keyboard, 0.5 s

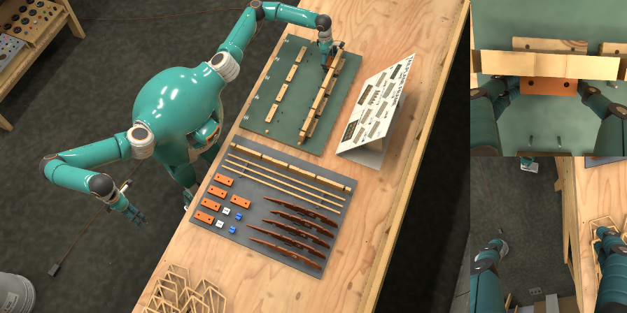R -470 1445 528, 5 100 -1, 84 -5 -55, 126, tips 0 -75 146, 12 74 147, -12 74 147. L 345 1640 1321, 22 97 -11, -42 0 -91, 77, tips 0 48 145, 12 -46 147, -12 -46 146. Base. Camera 1681, -5 89 45, 100 6 0

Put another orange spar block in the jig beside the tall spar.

L> a9 r57 s18 q2 z11 thumb 0 4 0 index 0 -5 0 middle 0 -6 0
